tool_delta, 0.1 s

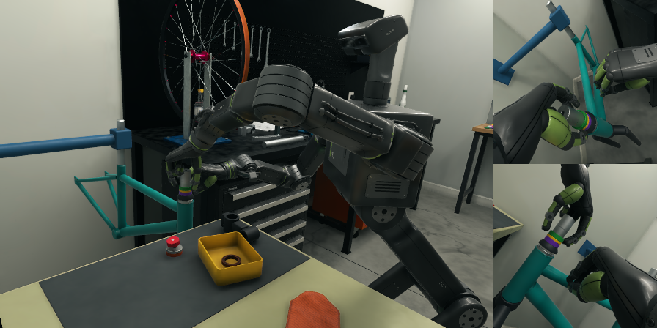R -156 397 983, -61 69 -38, -60 -72 -36, 0, tips 14 41 124, 21 51 126, 4 50 125, -12 51 122, -28 53 109. L -152 336 896, -1 100 0, 85 1 -53, 45, tips 15 -17 125, 24 -76 125, 6 -77 125, -10 -41 61, -22 -40 56. Base. Camera 414, 2 28 96, 100 -6 0

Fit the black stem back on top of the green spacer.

R500500500t500502499i499497499m500499500r500500500l500501500 L500500497500500500499t501499500i500499500m500499500r500500501l501501502 B500500500
